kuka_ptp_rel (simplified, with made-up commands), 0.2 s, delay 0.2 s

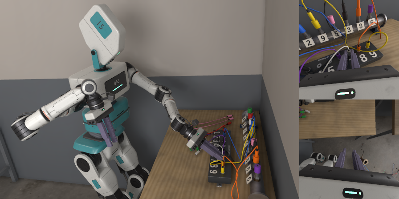R joints 148 89 -118 132 -78 102 -136, 333 -360 1049, 25 0 -97, 0 -100 0, 27. L joints 67 -7 -83 48 11 -54 74, 729 -63 856, 84 -6 -54, -7 -100 -1, 12. Torso joints 341. Base. Camera 1005 -1170 1659, -46 80 -39, 89 45 -11

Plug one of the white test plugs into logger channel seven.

R: PTP_REL {A1 0.15, A2 0.01, A3 0.14, A4 0.21, A5 0.15, A6 0.15, A7 0.22}
L: PTP_REL {A1 1.29, A2 0.14, A3 1.54, A4 0.42, A5 3.78, A6 -1.47, A7 -3.36}
L: GRIP(0.5)
